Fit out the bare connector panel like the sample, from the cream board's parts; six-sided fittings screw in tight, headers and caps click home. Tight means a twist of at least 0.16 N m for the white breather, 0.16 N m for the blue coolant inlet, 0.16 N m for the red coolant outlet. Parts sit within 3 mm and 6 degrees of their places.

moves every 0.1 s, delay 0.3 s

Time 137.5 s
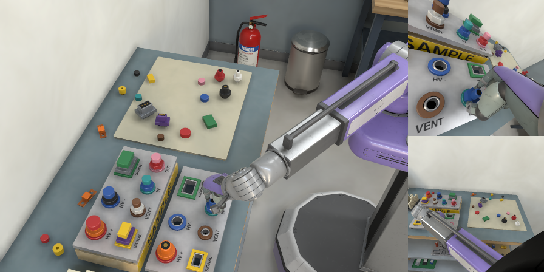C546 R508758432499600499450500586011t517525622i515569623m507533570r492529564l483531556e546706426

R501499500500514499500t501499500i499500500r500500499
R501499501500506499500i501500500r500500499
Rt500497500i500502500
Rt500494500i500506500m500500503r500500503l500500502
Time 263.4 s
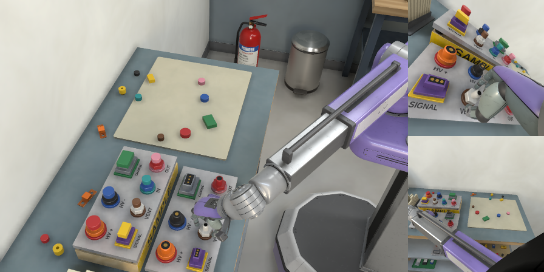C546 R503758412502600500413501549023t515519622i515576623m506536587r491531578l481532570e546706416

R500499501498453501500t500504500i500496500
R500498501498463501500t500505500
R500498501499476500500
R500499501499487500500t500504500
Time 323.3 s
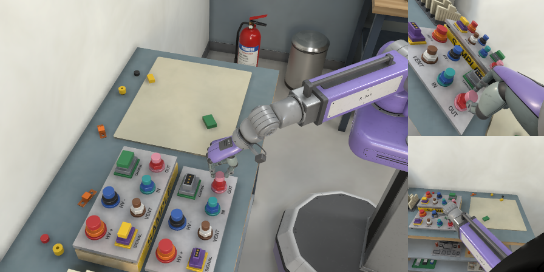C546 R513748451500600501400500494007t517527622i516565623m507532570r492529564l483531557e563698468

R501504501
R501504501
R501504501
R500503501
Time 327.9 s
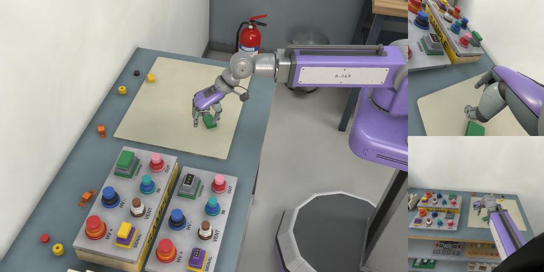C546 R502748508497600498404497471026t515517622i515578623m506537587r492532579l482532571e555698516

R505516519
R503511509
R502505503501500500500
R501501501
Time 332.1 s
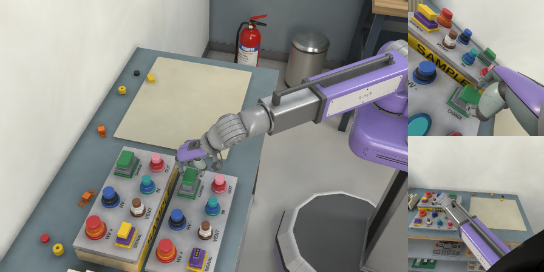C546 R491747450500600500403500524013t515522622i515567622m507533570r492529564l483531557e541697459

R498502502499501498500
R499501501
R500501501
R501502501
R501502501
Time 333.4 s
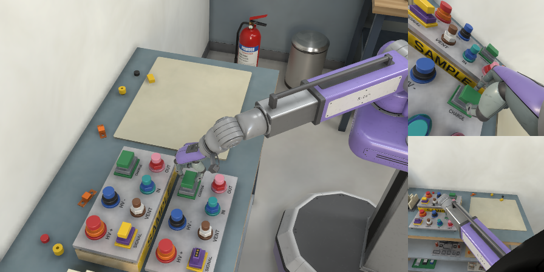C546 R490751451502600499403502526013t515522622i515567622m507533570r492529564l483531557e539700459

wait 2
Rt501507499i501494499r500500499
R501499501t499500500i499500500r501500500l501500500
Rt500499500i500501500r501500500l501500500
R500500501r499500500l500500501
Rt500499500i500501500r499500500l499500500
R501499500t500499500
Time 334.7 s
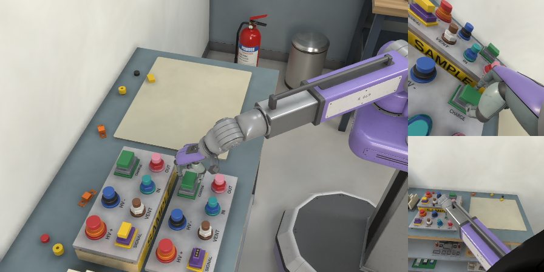C546 R490752451502600499403502526017t515519622i515571623m507533570r492529565l482531556e540700459

R492491504502500506500m499502510l500501510
R488496505503500508500m499502507r499501504
R487500506502500508500m499502507r499501503
R492505504501499506500m500501503r499501503l500501502
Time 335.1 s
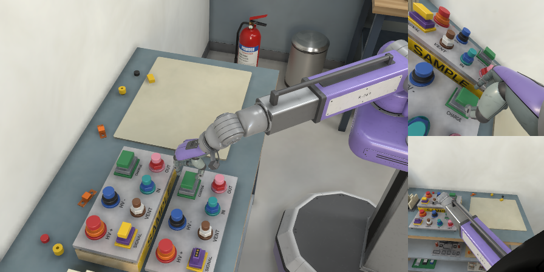C546 R489747451500600500403500526022t515518622i515576623m507533577r492529569l482531562e540697459

R498509503m500501503l500501502
R500511501r500500502
R500512501m500501501l501500501
R500512501l501500501
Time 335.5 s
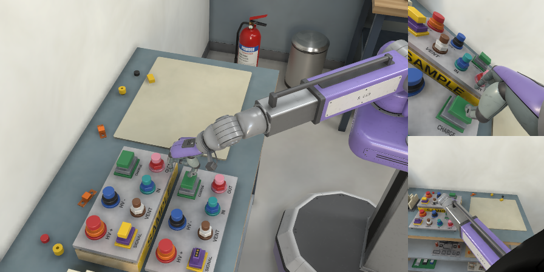C546 R484747453490600502404490525023t515518622i516576623m506535585r491531576l482532568e540699460

R499512502501501500500
Rt500498502l500500501
Rt500498503
R498509502t500497503i500499500
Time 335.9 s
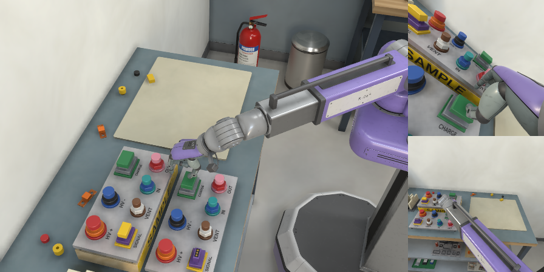C546 R485749453491600502404490525021t515520620i516576623m506536587r491531578l482532570e539701460

R498503502t500500502i500496500
R498495502
R498487505t500503501
R498481511500499501500t500502500
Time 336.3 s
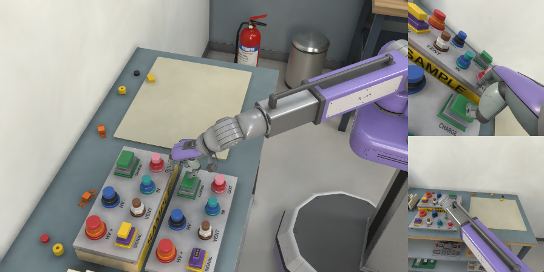C546 R485749453492600502404491525021t515520621i516576623m506536587r491531579l482532570e539701460

R495481527500496501500t500507498i500493499m500499498r500500497l501500499
R490487542500494500500t499500500i500501500m500500501r500500499l501500501
R485492558500492499500t500504499i500497499m500500499r500500499l501500500
R483496566500491499500t500499501i500503501m500501501r500500501l500501501
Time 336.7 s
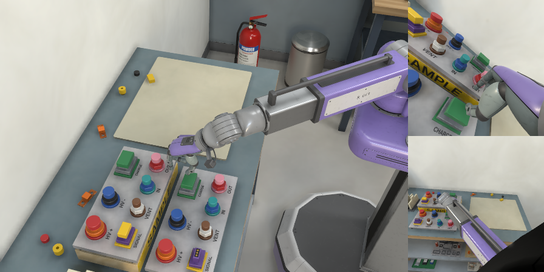C546 R483744455491600502404490525018t515521622i516572623m506536587r491531579l482532570e539697461

R483499570500491499500t500503500i500498500m500500499r500500499
R482501571500491499500t501508498i501493499m500499497r500499496l501500498
R482503570500491499500t500498500i499501500m500500501r500500499l500500501
R482504570500491499500r500500501
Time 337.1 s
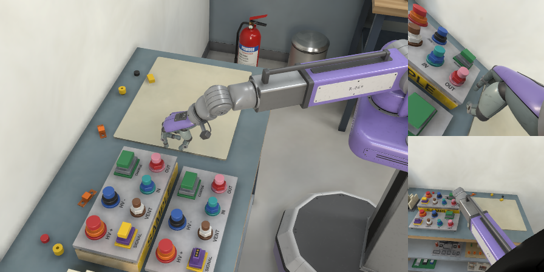C546 R477741480492600501401492513014t515524622i516571623m506536586r491531578l482532570e532694489

R482504571500491498500
R483505570500491498500i500502500
R483506571501491499500
R483507570501491499500
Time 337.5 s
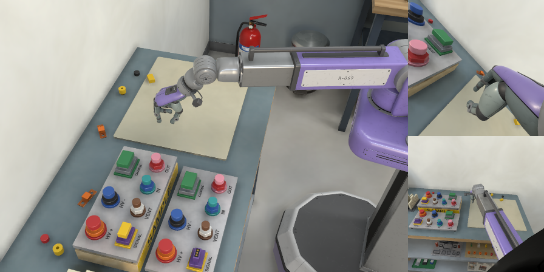C546 R470742505494600500400494501013t515525621i515570623m506536586r491531578l482532570e526694510

R483508569501491499500
R483509569500491499500
R483510569500491499500
R483512568501491499500
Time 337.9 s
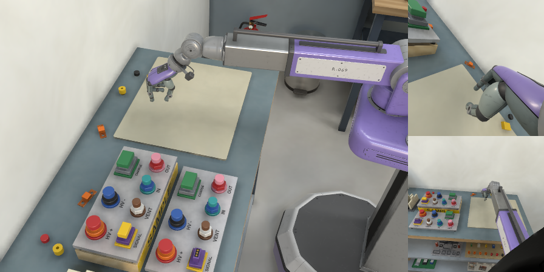C546 R461746538497600499401497486016t515523622i515572623m506536587r491531579l481532571e513697545

R485513562501492499500
R487513556501493499500
R490512544501494499500
R492513534501496499500
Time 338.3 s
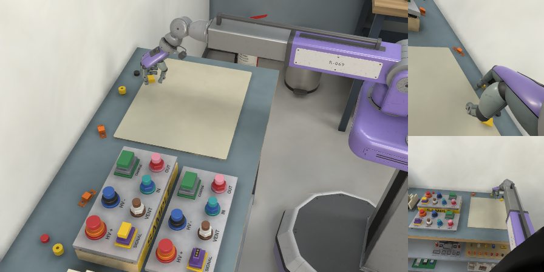C546 R453751566499600499404499473016t515523622i515572623m506536587r491531579l481532571e502701572

R495511521500498500500
R498509511500499500500
hold
hold
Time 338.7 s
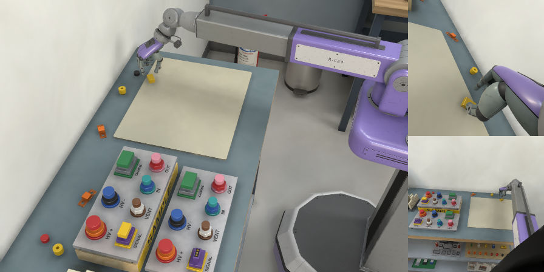C546 R449756582500600500406500466016t515523622i515572623m506536587r491531579l481532571e497704585

hold
R501499500
hold
R501499499
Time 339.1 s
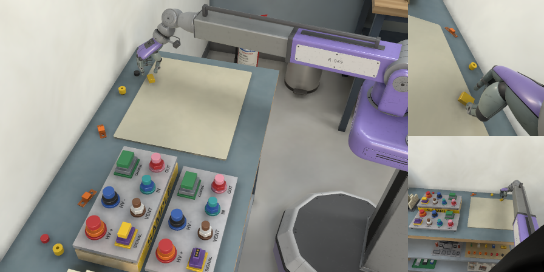C546 R448759585500600500406500465016t515523622i515572623m506536587r491531579l481532571e496707588

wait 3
R503500501
R504501502500499500500
R504504502
R503506501t500502500i500499500
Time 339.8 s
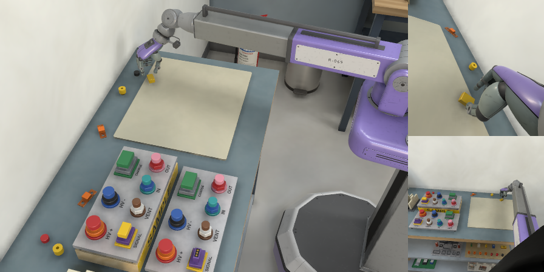C546 R448759585500600500406500465016t515523622i515572623m506536587r491531579l481532571e496707588

R502509500t500505500i500496500
R502509500
R501508500t500504500i500495499
R501504501t500504500i500495499
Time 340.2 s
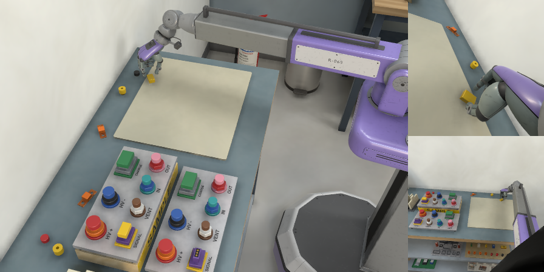C546 R449761585501600500406501465015t515524622i515571623m506536587r491531579l481532571e497709588

R501501500
R501500500t500504500i500501500
Rt500503499m500500499r500500499l501500500
Rt501508497i501495499m500498496r500499496l501500497
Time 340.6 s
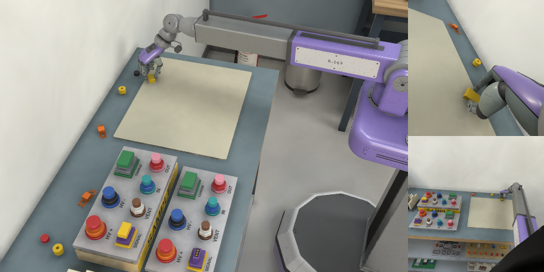C546 R449764585501600500406501465007t515528622i515565622m506536587r491531579l481532571e497711588

R501498500t501511496i502489498l502499496
R501492500t501509497m500498496r500499496
R502485498i502489498m500498496r500499496l502500496
R504479489500501501500t501509497m500498496r500499496l501499496
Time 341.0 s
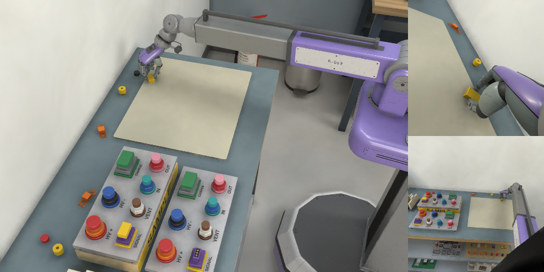C546 R449764585501600500406501465004t515532621i516566622m506535585r491531577l482532569e496712588

R507477477500502501500t501510497i501489498m500499496r500499496l501499496
R512476458500504500500m500499496r500499496l501499496
R515477444500505500500t501511497i501488497m500499496r500499496l501500496
R517480435500506500500t501512497m500499496r500499496
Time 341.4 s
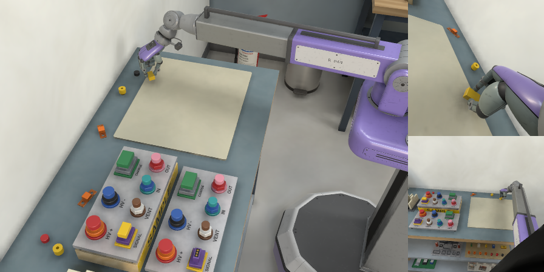C546 R450758582500600500406500466002t515532621i517565623m506533580r492530573l483531563e497707586

R518484433500506500500m501499496r500499496l500500498
R518485432500506500500m501499496r500500496l500501498
R519486431500506500500
R518488431499506500500m500500497r500500497
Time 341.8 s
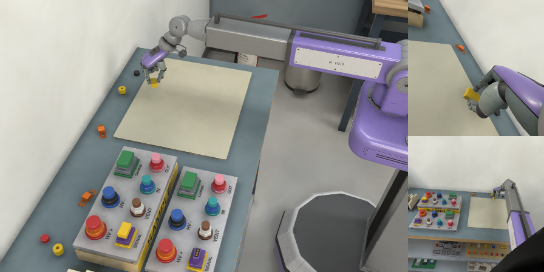C546 R456750559500600500404500473002t515531622i516564622m507532575r492528568l484530559e505700566

R519489431499506500500
R518490432499506500500
R519491431500506500500t502512496m500501499r500501498
R519492431500506500500
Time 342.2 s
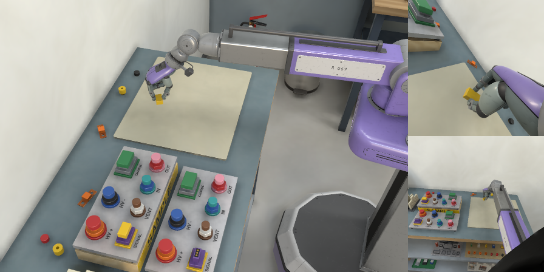C546 R463745530500600500402500482002t515532622i516565622m507532571r492528565l483531557e514695538

R519492431499506500500
R518492432499506500500
R518493432500505499500
R518494432500505499500
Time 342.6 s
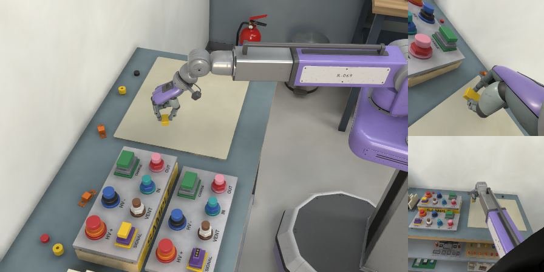C546 R471742501500600501400500491002t516532622i516565622m507532570r492529564l483531556e523693512

R518494432499506500500
R519495432499506500500
R519496431499506500500
R518497432499506500500
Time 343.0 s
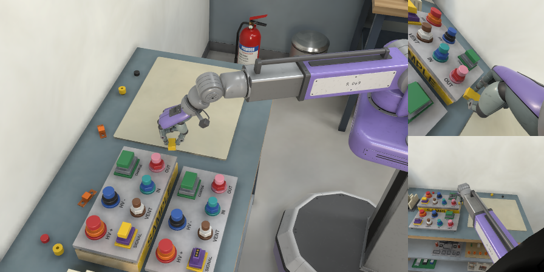C546 R479739469500600501400500500002t516532622i516565622m507533570r492529564l483531556e531690479

R518498431500506500500
R518499432500506500500
R518500431499506500500
R518502431499506500500
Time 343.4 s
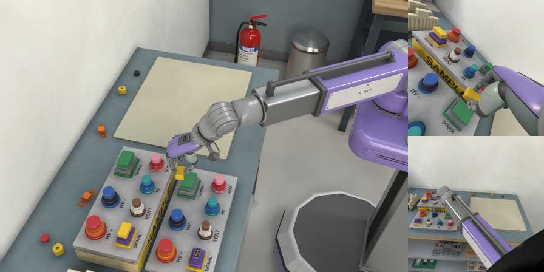C546 R486738443500600500400500508002t516532622i516565622m507533570r492529564l483531556e536689459

R518504433500506500500
R516506439500505500500
R514508447499504500500
R511511459499504499500
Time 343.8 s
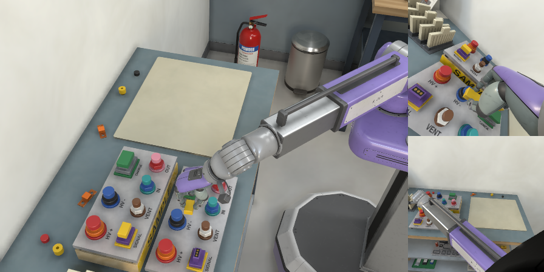C546 R493739414500600501401500517002t516532622i516565622m507533570r492529564l483531556e541690432

R508514471
R504513485
R502510495499500500500
R501505500
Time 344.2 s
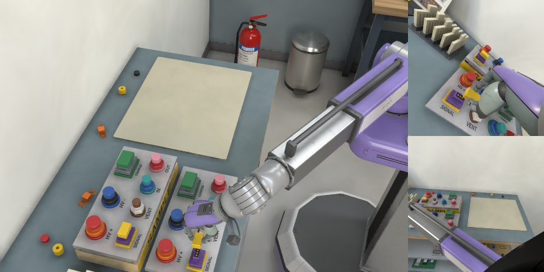C546 R499743393500600501403500524002t516532622i516565622m507533570r492529564l483531556e545693410

hold
hold
hold
hold
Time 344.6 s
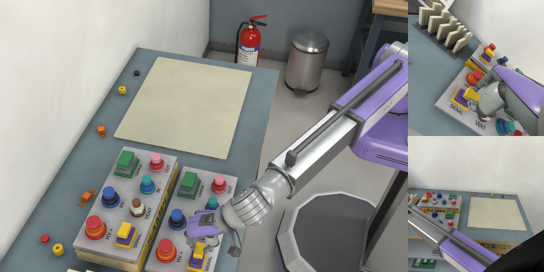C546 R499747391500600500403500524002t516532622i516565622m507533570r492529564l483531556e545697406

hold
R500499502
hold
R500499502
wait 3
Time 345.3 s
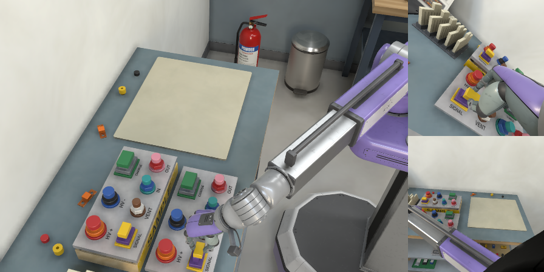C546 R499747391500600500403500524002t516532622i516565622m507533570r492529564l483531556e545697406

R499500500500501501500
R497501500501501502500
R497502500
hold
R500501501
R500501501
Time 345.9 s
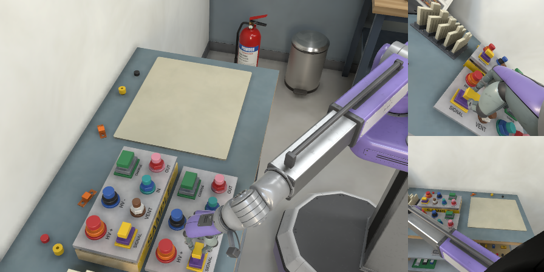C546 R498748391499600501403499525002t516532622i516565622m507533570r492529564l483531556e545698405

R500502501
R501503501
R501504501
R501504500
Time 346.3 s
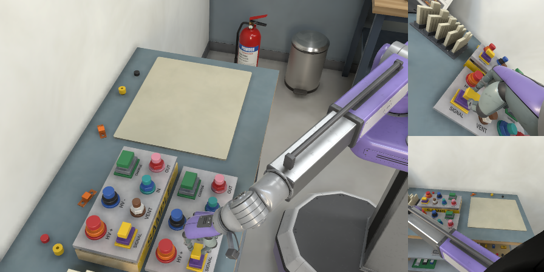C546 R498749391499600501403499525002t516532622i516565622m507533570r492529564l483531556e544698405

R500503500
R500503501
R501502501
R501501501
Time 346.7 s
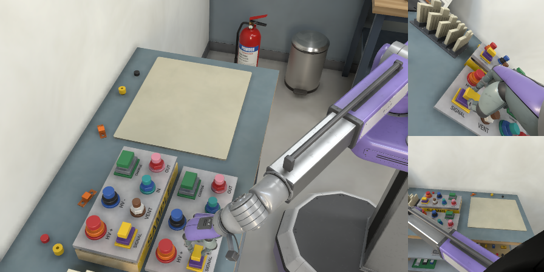C546 R498751391499600501403499525002t516532622i516565622m507533570r492529564l483531556e545700405

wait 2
R500499501t501508497i500491498
Rt500502499i500498499r500500499
Rt500499500i500501500r500500501
Rr499500500
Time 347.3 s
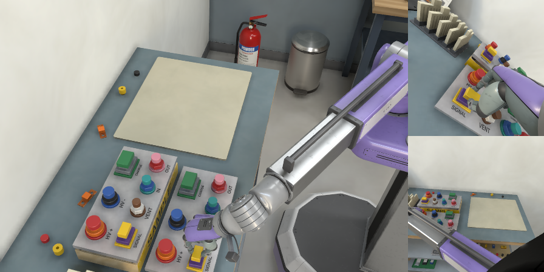C546 R498752391499600501403498525002t516532622i516565622m507533570r492529564l483531556e545701405

Rt500499500i500501500r500500499
Rr500500499
R501498501t500497500i500503500
R501496501
R501490501t500497500m500500503r500500502l500500502
R500484501t500496500i500502500m500500507r499501507l499500505
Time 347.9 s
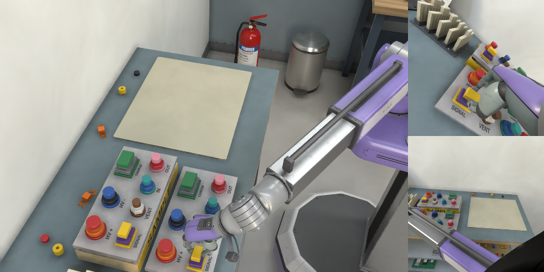C546 R498752391499600501403499525005t516530622i516567622m507533570r492529565l483531557e544701405

R496485502500501502500m499502511r499501505l500500506
R492490504501501505500m499503507l500501509
R488497505502500506500m499501505r500501507l500501505
R487501506502500506500m500501503r500500505l500501507
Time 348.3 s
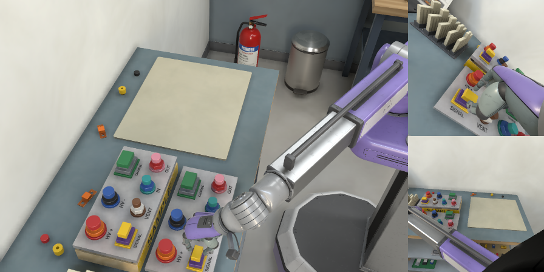C546 R498748391499600501403499525010t515526622i516570622m507532573r492529568l483531559e545698405

R491505504m500501503r500501503
R498508502m500501503r500501502l500501502
R501510501m500501503l500500502
R501511501m500501503l500500502
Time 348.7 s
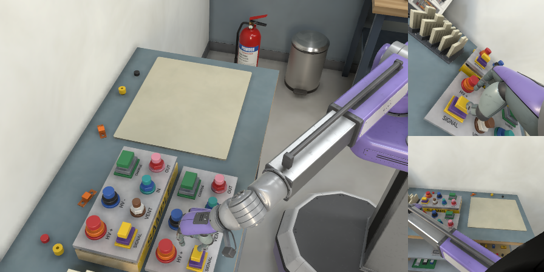C546 R493746392491600503404491525014t515524622i516571622m506534582r492530576l482532567e543698406

R500512501t499498501i499501500
Rm500501502
Rt499495503
Rt499494503
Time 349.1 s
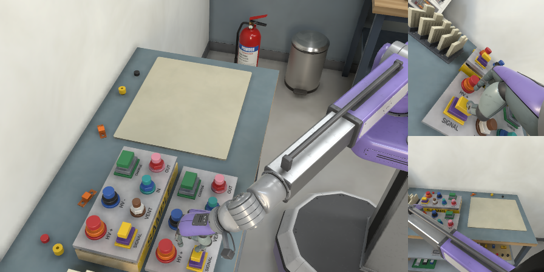C546 R493749393491600503404490525012t516526620i516571622m507536585r492531578l482532570e543701406

R498508502t499488504i500504501
R498503502t499483503i500508500
R499496502t499477502i500510500
R501487502500498501500t499472501i500511499
